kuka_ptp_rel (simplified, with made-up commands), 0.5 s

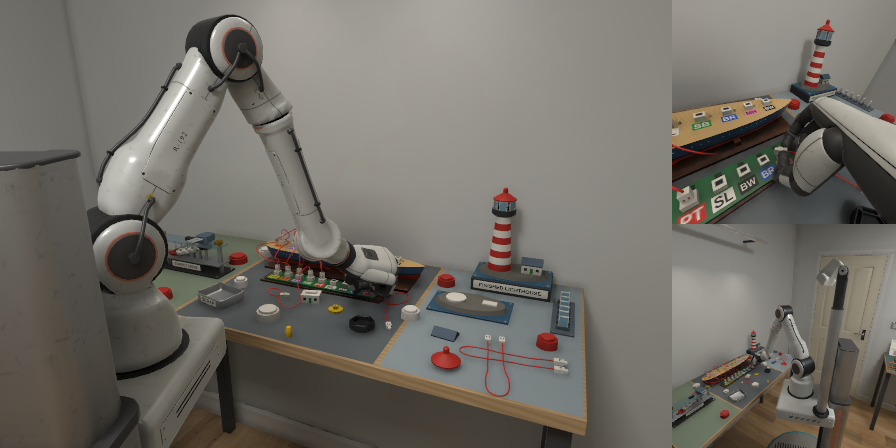R joints 42 30 129 10 -37 46, 537 -370 22, 49 4 -87, 32 -94 14, 0, tips 24 53 154, 27 79 156, 9 61 94, -14 58 84, -30 58 76. Torso joints 554. Base. Camera -574 -410 534, 95 11 -29, 11 -99 -2

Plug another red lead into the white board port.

PTP_REL {A1 1.98, A2 -0.48, A3 -0.59, A4 -10.63, A5 0.99, A6 9.53}
SET_middle({middle_x 0.0, middle_y 2.6, middle_z -3.4})
SET_ring({ring_x 0.0, ring_y 2.2, ring_z -3.1})
SET_little({little_x -0.3, little_y 0.7, little_z -1.9})
